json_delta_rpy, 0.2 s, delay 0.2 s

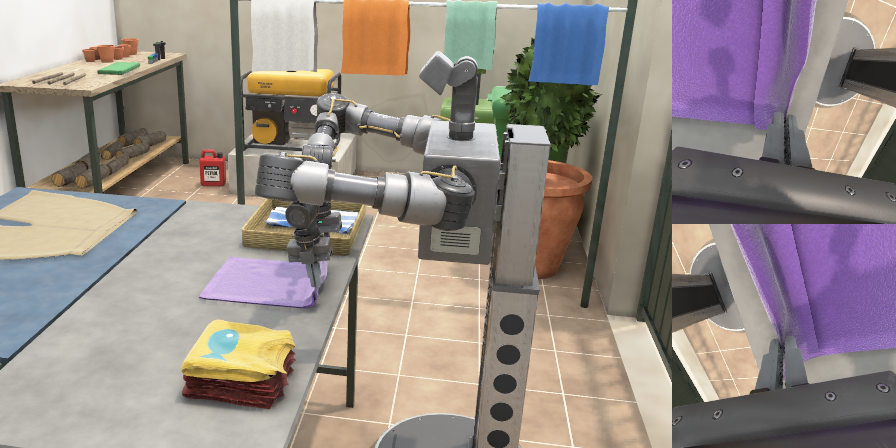R 413 -95 61, -15 7 -99, 99 1 -15, 5. L 403 99 67, -15 -7 -99, -99 1 15, 3. Base. Camera 62 1799 923, 16 -92 -37, -98 -17 1

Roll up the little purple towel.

{"right": {"position": {"x": 6.8, "y": 0.4, "z": -0.9}, "rotation": {"roll": 0.0, "pitch": 5.4, "yaw": 0.4}, "grip": 0.04}, "left": {"position": {"x": 9.4, "y": 0.0, "z": -0.9}, "rotation": {"roll": -0.1, "pitch": 5.3, "yaw": -0.4}, "grip": 0.01}}
